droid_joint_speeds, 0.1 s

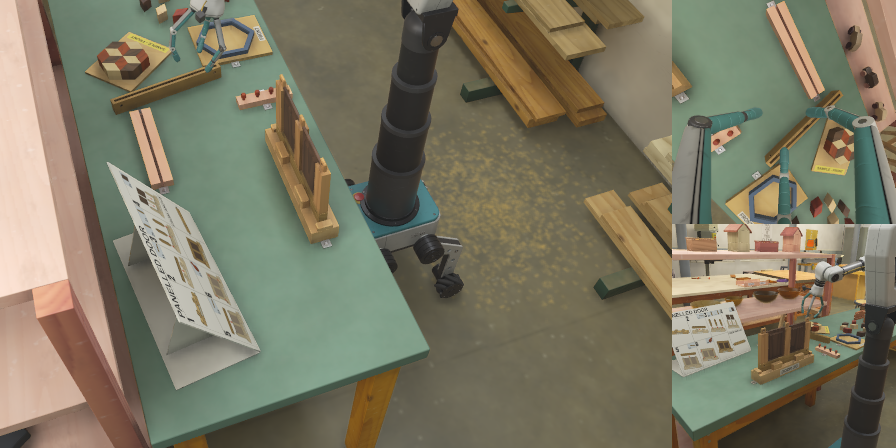R joints 77 55 -103 124 52 -70 138, 542 -198 186, 30 1 -96, 48 -86 14, 77, tips 0 -44 200, 39 22 199, -39 23 200. Torso joints 525. Base. Camera 785 1196 1374, -26 -53 -80, -93 37 6

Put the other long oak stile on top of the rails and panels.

[-0.33, 0.25, -0.01, -0.40, -0.45, 0.73, 0.37, 0.56, 0.000, 0.000, 0.000, 0.000, 0.000, 0.000, 0.000, 0.000, 0.000, 0.001, 0.000, 0.000, 0.00]
